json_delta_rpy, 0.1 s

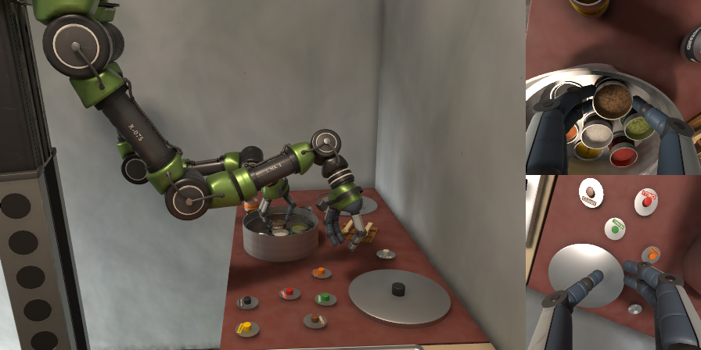R 629 -283 953, 1 0 -100, -38 92 0, 27, tips 0 -23 145, 12 22 147, -12 21 147. L 577 120 853, 7 9 -99, 99 8 8, 47, tips 0 32 145, 12 -31 146, -12 -32 147. Base. Camera 196 -1204 1448, 23 92 -30, 97 -26 -3

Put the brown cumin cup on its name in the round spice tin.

{"left": {"position": {"x": 0.3, "y": 0.1, "z": -2.5}, "grip": 0.38, "thumb": {"thumb_x": 0.0, "thumb_y": 2.8, "thumb_z": 0.1}, "index": {"index_x": 0.0, "index_y": -2.2, "index_z": 0.1}, "middle": {"middle_x": 0.0, "middle_y": -2.2, "middle_z": 0.1}}}
